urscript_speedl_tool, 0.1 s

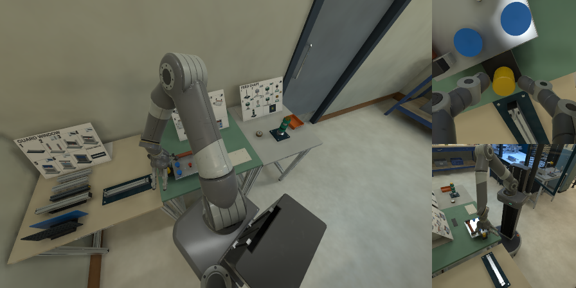R -302 801 409, 0 100 0, -11 0 -99, 37, tips 0 -31 176, 30 122 159, 0 29 178, -30 124 157. Base. Head -45 53. Camera 885, 0 80 60, 100 0 0

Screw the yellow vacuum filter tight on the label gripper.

speedl(in_tool([0.002, 0.002, 0.000, -0.01, 0.00, -1.86]), a=5)
rq_move(196)
set_thumb([0.000, 0.022, 0.001])
set_index([0.000, 0.000, 0.000])
set_middle([0.000, -0.016, 0.000])
set_ring([0.000, 0.000, 0.000])
set_base([0.000, 0.000, 0.00])
set_head([0.00, 0.00])
